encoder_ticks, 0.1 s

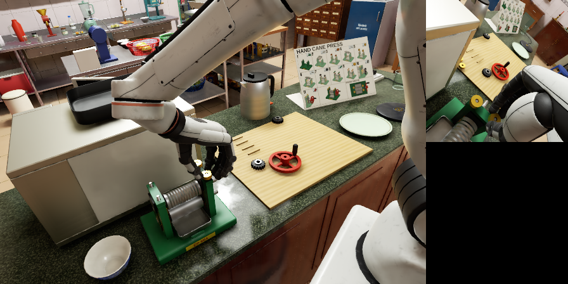R joints -24 15 110 -60 94 105, 510 66 189, -1 0 -100, -11 -99 0, 15, tips 21 48 176, 29 83 178, 5 86 178, -17 79 173, -39 81 155. Torso joints 507. Base. Camera 124 412 626, 58 -59 -56, -75 -66 -9
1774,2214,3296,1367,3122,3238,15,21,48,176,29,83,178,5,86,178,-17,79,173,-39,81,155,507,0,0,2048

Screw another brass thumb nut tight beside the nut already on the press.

1789,2246,3254,1382,3188,3271,0,25,82,161,28,61,169,6,74,172,-17,78,173,-39,82,155,507,0,0,2048
